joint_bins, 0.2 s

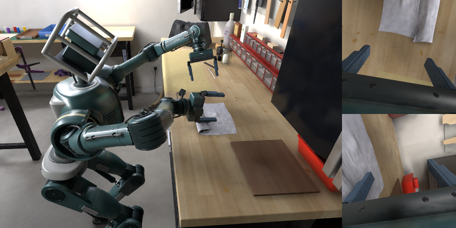R joints 121 31 -116 121 -159 71 20, 557 -67 83, 98 14 -15, 15 -1 99, 108. L joints 108 38 -76 72 -70 94 -52, 548 174 116, 16 -42 -89, -98 1 -18, 110. Torso joints 224. Base. Camera 318 -839 564, 5 84 -55, 100 -7 0

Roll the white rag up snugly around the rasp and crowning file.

122 125 128 109 126 115 124 254 128 128 128 128 128 128 128 255 128 128 128 128
